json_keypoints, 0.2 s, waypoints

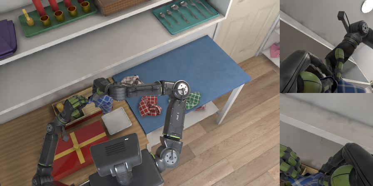R 483 -34 1207, 25 37 -89, 96 2 28, 0, tips 15 38 126, 22 52 126, 4 52 126, -12 47 122, -28 49 109. L 467 30 1181, 15 -98 -10, -2 10 -100, 0, tips 17 -47 123, 21 -63 125, 3 -49 126, -12 -51 121, -28 -53 110. Base. Camera -220 8 2206, 50 -21 -84, -43 -90 -4
{"right": {"points": [453.7, -78.9, 1314.4, 473.7, -34.4, 1204.4, 492.9, -33.9, 1209.9], "thumb": [15.0, 37.8, 126.0], "index": [22.3, 52.2, 126.3], "middle": [3.7, 52.5, 125.9], "ring": [-12.3, 47.5, 122.1], "little": [-27.8, 49.2, 109.3]}, "left": {"points": [448.9, 148.4, 1192.5, 466.6, 31.3, 1170.6, 467.0, 29.4, 1190.5], "thumb": [16.9, -47.3, 123.0], "index": [21.0, -62.6, 124.6], "middle": [2.9, -48.8, 125.9], "ring": [-12.5, -51.0, 121.2], "little": [-28.0, -52.9, 109.5]}, "base": [0.0, 0.0, 0.000]}

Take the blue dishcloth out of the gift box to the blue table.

{"right": {"points": [453.6, -78.9, 1314.5, 473.5, -34.4, 1204.4, 493.1, -33.9, 1210.0], "thumb": [16.7, 56.3, 120.0], "index": [20.7, 42.3, 123.1], "middle": [4.3, 48.0, 123.7], "ring": [-12.3, 48.1, 122.0], "little": [-27.7, 49.7, 109.3]}, "left": {"points": [448.8, 148.5, 1192.4, 466.5, 31.4, 1170.6, 467.0, 29.5, 1190.6], "thumb": [15.7, -54.3, 120.1], "index": [20.9, -60.5, 124.0], "middle": [3.8, -44.1, 123.5], "ring": [-12.5, -51.1, 121.2], "little": [-28.0, -53.1, 109.5]}}
